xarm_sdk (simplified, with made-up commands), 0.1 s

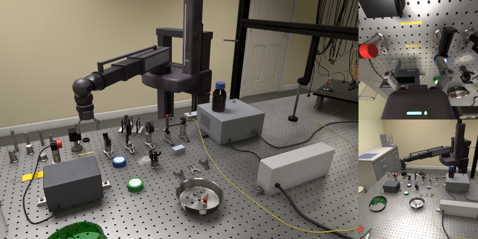R 773 267 128, 0 0 -100, -91 41 0, 69. Camera 1282 1195 630, -70 -58 -41, -64 76 1
arm.set_servo_cartesian([772.7, 267.1, 128.1, -179.8, 0.1, -114.2])
arm.set_gripper_position(842)

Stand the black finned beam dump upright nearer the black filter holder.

arm.set_servo_cartesian([778.4, 213.6, 127.9, -179.7, -0.1, -114.2])
